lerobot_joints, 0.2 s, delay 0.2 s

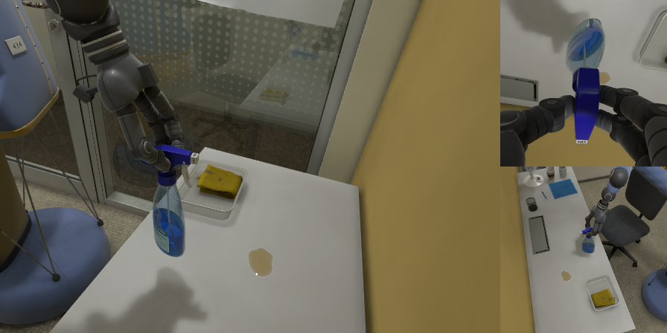R joints 10 103 12 124 -84 4 52, 591 -610 323, 42 -10 -90, 27 96 1, 16, tips 0 -18 176, 15 21 178, -15 20 178. Torso joints 553. Camera 617 -1084 627, 22 80 -55, 98 -18 13
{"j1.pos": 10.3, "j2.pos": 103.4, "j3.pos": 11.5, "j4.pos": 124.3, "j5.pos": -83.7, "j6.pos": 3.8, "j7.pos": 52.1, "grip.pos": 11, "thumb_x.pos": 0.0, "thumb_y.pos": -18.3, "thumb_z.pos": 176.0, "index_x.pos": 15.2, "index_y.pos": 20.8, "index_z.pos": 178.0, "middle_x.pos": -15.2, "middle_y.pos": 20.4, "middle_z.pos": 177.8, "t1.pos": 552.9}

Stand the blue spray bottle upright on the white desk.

{"j1.pos": 24.6, "j2.pos": 106.0, "j3.pos": -5.5, "j4.pos": 123.0, "j5.pos": -81.6, "j6.pos": 3.3, "j7.pos": 52.2, "grip.pos": 1, "thumb_x.pos": 0.0, "thumb_y.pos": 9.8, "thumb_z.pos": 161.6, "index_x.pos": 15.2, "index_y.pos": -2.5, "index_z.pos": 168.6, "middle_x.pos": -15.2, "middle_y.pos": -2.8, "middle_z.pos": 168.5, "t1.pos": 553.0}
